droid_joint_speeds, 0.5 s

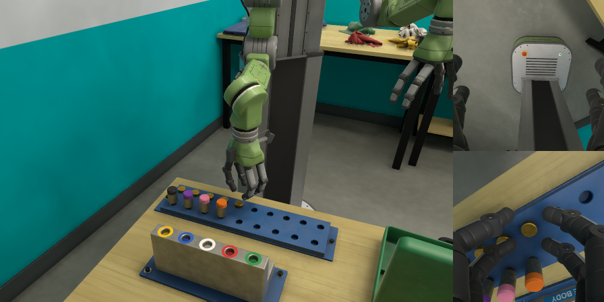R joints 34 -25 15 104 142 116 92, 279 -326 66, 0 1 -100, 96 28 0, 27, tips 18 -21 146, 18 22 147, -18 21 146, -18 -21 146. L joints -18 -46 87 74 114 154 -138, 374 104 283, 0 0 -100, 0 -100 0, 126, tips 18 74 147, 18 -74 147, -18 -74 147, -18 74 147. Torso joints 791. Base. Camera 904 -635 595, -79 33 -51, 39 92 -1

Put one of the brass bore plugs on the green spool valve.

[0.00, 0.07, -0.11, -0.14, 0.13, -0.25, 0.13, 0.79, 0.000, 0.000, 0.000, 0.000, 0.000, 0.000, 0.000, 0.000, 0.000, 0.000, 0.000, 0.000, 0.00, 0.00, 0.00, 0.00, 0.00, 0.00, 0.00, 0.00, 0.000, 0.000, 0.000, 0.000, 0.000, 0.000, 0.000, 0.000, 0.000, 0.000, 0.000, 0.000, 0.000, 0.000, 0.000, 0.000]
